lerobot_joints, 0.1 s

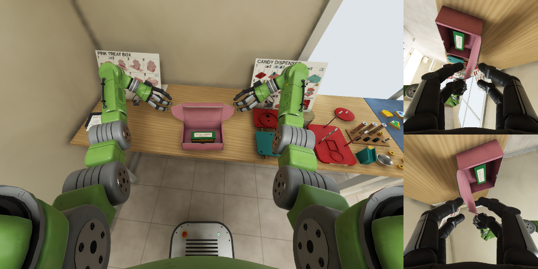R joints 17 47 18 40 110 -145 -106, 657 -178 1081, 2 77 -64, -96 18 20, 26, tips 18 -21 147, 18 21 146, -18 21 147, -18 -21 147. L joints 16 51 15 36 107 -141 -112, 666 171 1077, 0 -77 -63, 97 16 -19, 26, tips 19 21 147, 18 -21 147, -18 -21 146, -18 21 146. Torso joints 770. Base. Head 0 55. Camera 108 0 1606, 57 0 -82, 0 -100 0
{"right_j1.pos": 17.0, "right_j2.pos": 46.9, "right_j3.pos": 17.9, "right_j4.pos": 39.7, "right_j5.pos": 110.1, "right_j6.pos": -144.6, "right_j7.pos": -106.4, "right_grip.pos": 21, "right_thumb_x.pos": 18.4, "right_thumb_y.pos": -20.9, "right_thumb_z.pos": 146.6, "right_index_x.pos": 18.4, "right_index_y.pos": 21.4, "right_index_z.pos": 146.3, "right_middle_x.pos": -18.4, "right_middle_y.pos": 21.2, "right_middle_z.pos": 146.8, "right_ring_x.pos": -18.4, "right_ring_y.pos": -20.8, "right_ring_z.pos": 146.9, "left_j1.pos": 16.1, "left_j2.pos": 50.7, "left_j3.pos": 15.0, "left_j4.pos": 35.7, "left_j5.pos": 106.8, "left_j6.pos": -140.9, "left_j7.pos": -112.1, "left_grip.pos": 21, "left_thumb_x.pos": 18.6, "left_thumb_y.pos": 21.1, "left_thumb_z.pos": 146.9, "left_index_x.pos": 18.4, "left_index_y.pos": -21.1, "left_index_z.pos": 146.6, "left_middle_x.pos": -18.4, "left_middle_y.pos": -20.9, "left_middle_z.pos": 146.3, "left_ring_x.pos": -18.4, "left_ring_y.pos": 21.3, "left_ring_z.pos": 146.3, "t1.pos": 770.1, "forward.pos": 0.0, "left.pos": 0.0, "turn_left.pos": 0.0, "pan.pos": 0.0, "tilt.pos": 54.9}

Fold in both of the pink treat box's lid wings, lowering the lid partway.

{"right_j1.pos": 14.9, "right_j2.pos": 51.1, "right_j3.pos": 14.8, "right_j4.pos": 39.8, "right_j5.pos": 103.8, "right_j6.pos": -145.3, "right_j7.pos": -112.7, "right_grip.pos": 21, "right_thumb_x.pos": 18.4, "right_thumb_y.pos": -21.0, "right_thumb_z.pos": 146.6, "right_index_x.pos": 18.4, "right_index_y.pos": 21.7, "right_index_z.pos": 146.4, "right_middle_x.pos": -18.4, "right_middle_y.pos": 21.3, "right_middle_z.pos": 146.8, "right_ring_x.pos": -18.4, "right_ring_y.pos": -20.9, "right_ring_z.pos": 146.8, "left_j1.pos": 14.1, "left_j2.pos": 54.0, "left_j3.pos": 12.9, "left_j4.pos": 36.2, "left_j5.pos": 101.2, "left_j6.pos": -142.1, "left_j7.pos": -117.2, "left_grip.pos": 21, "left_thumb_x.pos": 18.6, "left_thumb_y.pos": 21.1, "left_thumb_z.pos": 147.0, "left_index_x.pos": 18.4, "left_index_y.pos": -21.7, "left_index_z.pos": 146.3, "left_middle_x.pos": -18.4, "left_middle_y.pos": -21.0, "left_middle_z.pos": 146.3, "left_ring_x.pos": -18.4, "left_ring_y.pos": 21.4, "left_ring_z.pos": 146.3, "t1.pos": 769.8, "forward.pos": 0.1, "left.pos": 0.1, "turn_left.pos": 0.0, "pan.pos": 0.0, "tilt.pos": 54.9}
